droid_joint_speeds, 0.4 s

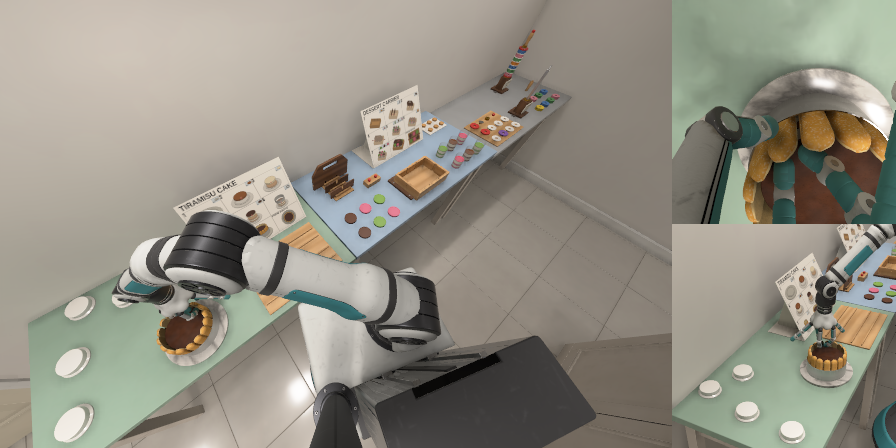R joints -66 54 80 -4 46 -87, 331 571 98, 5 -2 -100, -91 42 -5, 25, tips 0 -21 147, 112 -36 130, 12 16 147, -12 17 147, -112 -36 130. Torso joints 756. Base. Camera 7 169 888, 51 -17 -84, -31 -95 0

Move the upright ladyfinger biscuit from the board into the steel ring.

[0.00, -0.08, 0.02, 0.00, 0.06, -0.01, 0.73, 0.000, -0.024, 0.000, 0.000, 0.000, 0.000, 0.015, 0.021, 0.000, -0.015, 0.021, 0.000, -0.003, -0.002, -0.003, 0.000, 0.000, 0.000, 0.000]
